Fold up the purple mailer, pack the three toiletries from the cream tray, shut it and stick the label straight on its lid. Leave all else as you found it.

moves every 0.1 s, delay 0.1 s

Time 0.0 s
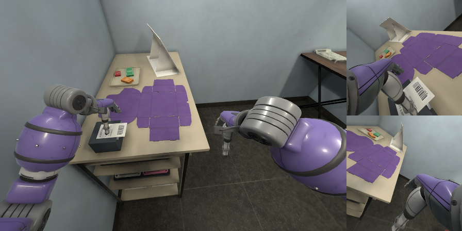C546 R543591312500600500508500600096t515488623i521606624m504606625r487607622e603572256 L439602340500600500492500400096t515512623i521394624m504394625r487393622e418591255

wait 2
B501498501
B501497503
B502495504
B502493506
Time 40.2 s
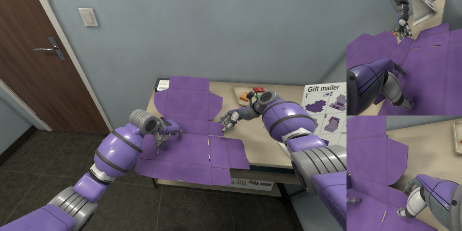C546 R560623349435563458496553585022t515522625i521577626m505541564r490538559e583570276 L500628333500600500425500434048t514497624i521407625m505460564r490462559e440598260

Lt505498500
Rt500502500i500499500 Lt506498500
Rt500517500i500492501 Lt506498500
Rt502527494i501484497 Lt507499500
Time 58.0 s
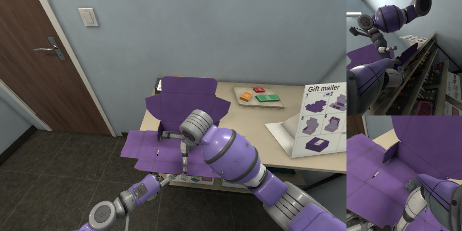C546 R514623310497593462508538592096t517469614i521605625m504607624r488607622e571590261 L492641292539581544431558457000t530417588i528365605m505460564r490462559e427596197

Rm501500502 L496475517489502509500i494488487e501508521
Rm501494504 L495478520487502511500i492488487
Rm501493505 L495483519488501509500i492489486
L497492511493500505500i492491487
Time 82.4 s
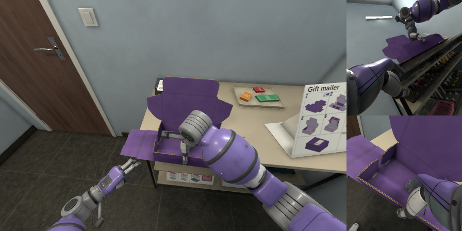C546 R514623311495593464512536592067t515521624i521605625m502601628r488607622e571591261 L459649307551564557458577452043t515465624i521404625m504411622r490462559e436603209

L489460512496515505500m499494502
L491460516495517505500m498492501
L496460520495518505500m498491501
L503461521496518505500m497490500
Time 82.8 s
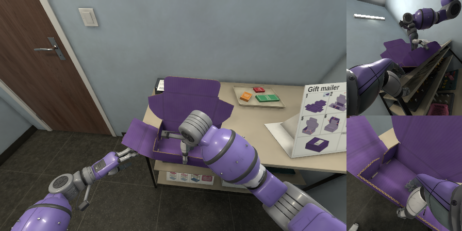C546 R514623311495593464513536592068t516521624i521605625m502603628r488607622e571590262 L455634312557571543443571458045t515465624i521404625m504406625r490462559e420598215

L508462521497519505500m499492500
L512465520497518504500m501498500
L516467520498518504500m503505499
L520471519499518504500
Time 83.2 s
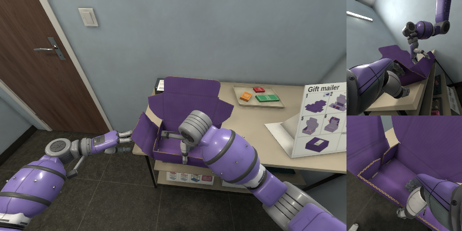C546 R514623311495593464513536593068t516521624i521605625m502603628r488607622e571590261 L458618320560576523429564472049t515465624i521404625m502397626r490462559e408592234

L526475516500519504500
L532482513499518505500i500496499
L539490511499517507500i500495499
L541498508500514509500i500494499
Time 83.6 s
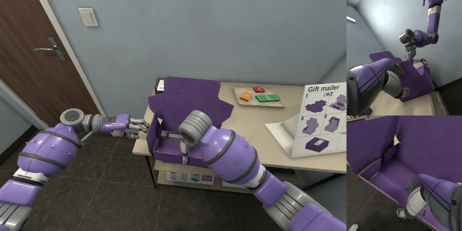C546 R514623311495593464513536593068t516521624i521605625m502603628r488607622e571590261 L469608326559581505420559493046t515465624i521405626m505403625r490462559e411587254

L535507504502509512500
L527513502504505516500
L516512501505502516500i500498500
L508509501504500516500i500502501
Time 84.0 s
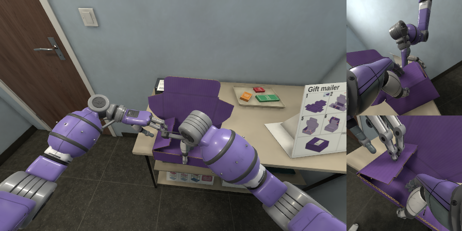C546 R514623311495593464513536593068t516521624i521605625m502603628r488607622e571590261 L483610328543590499410543507048t515465624i521400625m505403624r490462559e418585266

R501510496 L505509500502500516500i500504501
L505511499500500516500
L505512498499500516500t501497499i500503500
L505513497499500515500t502493498i500503500
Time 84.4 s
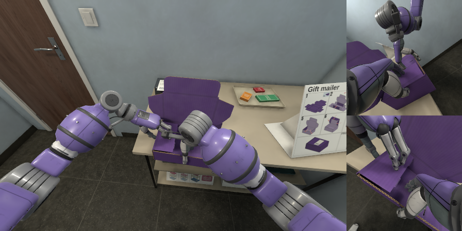C546 R514623311495593464513536593068t516521624i521605625m502603628r488607622e571590261 L485615328518598501402518509048t515466624i521403626m505403624r490462559e419582271

L504515498499501513500t502490497i500502499
L503516498499501510500t502489496i501502499
L503512499t503488496i501501500m501501500
L503506499499500502500t503488496m502502500
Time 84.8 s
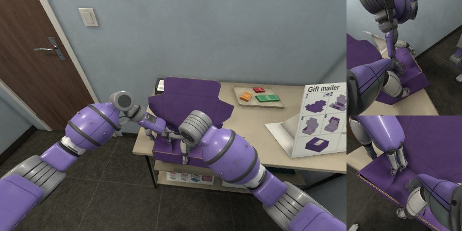C546 R514623311495593465513536593068t516521624i521605625m502603628r488607622e571590261 L485619327502600500400502509045t515464623i521405625m505403625r490462559e421581273

L503504499
hold
hold
Lt500500501i500511501m498511501
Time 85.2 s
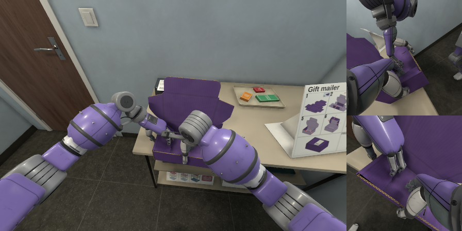C546 R514623311495593465513536593068t516521624i521605625m502603628r488607622e571590261 L485620327500600500400500509044t515463623i521405625m506403624r490462559e421581273

Lt500498501i500516501m498513501
Lt501495500i500513501
Lt502490497i500507500m499505500
Li500503500m500501500
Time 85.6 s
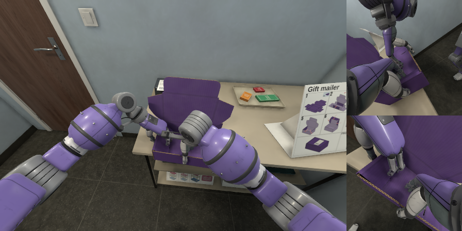C546 R514623311495593465512536593068t516521624i521605625m502603628r488607622e571590261 L486621327500600500400500509037t515467625i521415626m504414626r490462559e421581273

hold
Lt502490496i499502500
hold
hold
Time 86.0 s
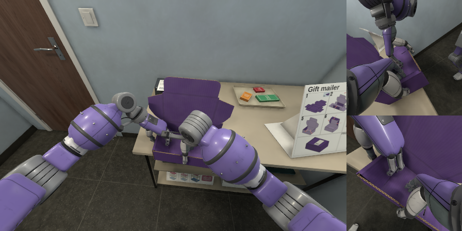C546 R514623311495593464513536593068t516521624i521605625m502603628r488607622e571590261 L486621327500600500400500509036t515465624i521415626m504413626r490462559e421581273

Lt501498501i500514500m499512500
Lt501495500
Lt502491499
Lt503487497i500505499m500503500
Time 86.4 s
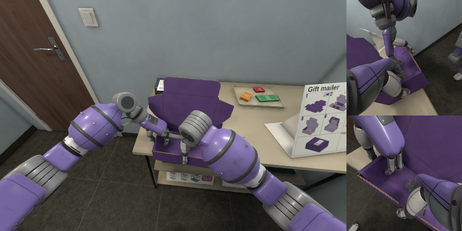C546 R514623311495593464513536593068t516521624i521605625m502603628r488607622e571590261 L486621327500600500400500509029t514467625i521424626m503422626r490462559e421582273

Lt504485495
Lt503488496
Lt503490496i500503500
hold
